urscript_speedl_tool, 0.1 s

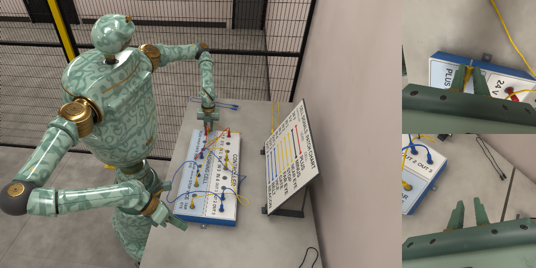R -84 837 489, 70 71 -10, 40 -50 -77, 22. L 16 961 1115, 0 100 -1, 99 0 -12, 19. Base. Camera 1024, -2 67 74, 100 2 0

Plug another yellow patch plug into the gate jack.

speedl(in_tool([0.000, 0.000, 0.000, 0.00, 0.00, 0.00]), a=5) # right
rq_move(205) # right
speedl(in_tool([0.000, 0.000, 0.000, 0.00, 0.00, 0.00]), a=5) # left
rq_move(255) # left
set_base([0.000, 0.000, 0.00])
